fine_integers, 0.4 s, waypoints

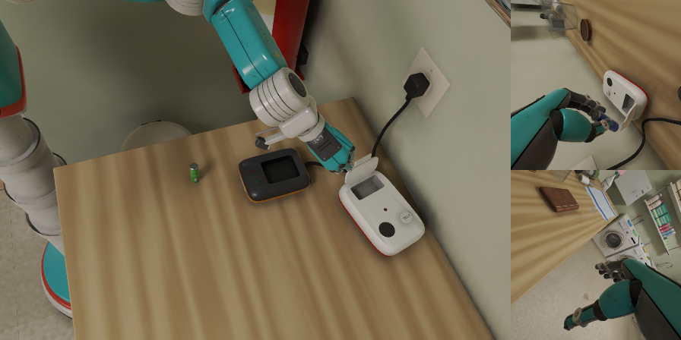R 317 58 240, 0 0 -100, 100 0 0, 63, tips 10 -8 81, 14 69 82, 3 70 83, -8 70 80, -19 69 68. L 302 528 137, -22 59 -77, -97 -24 9, 8, tips 11 -22 82, 14 -40 83, 1 -40 83, -7 -27 44, -14 -26 40. Camera 570 260 678, -45 22 -86, 33 94 7
31691,5824,24023,-22202,-22217,41,6340,982,-762,8133,1394,6941,8211,259,6984,8272,-829,7005,8029,-1858,6864,6762,30248,52838,13735,-20777,16818,8230,800,1085,-2232,8236,1418,-4030,8312,138,-4016,8319,-651,-2655,4384,-1435,-2552,3972

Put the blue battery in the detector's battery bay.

31653,5829,13568,-22205,-22213,32,6340,982,-761,8133,1394,6941,8211,259,6984,8273,-830,7005,8029,-1858,6863,6762,30216,52806,13832,-20781,16810,8221,0,971,-2982,8016,1340,-3957,8227,228,-3422,8066,-585,-2664,4346,-1420,-2553,3985
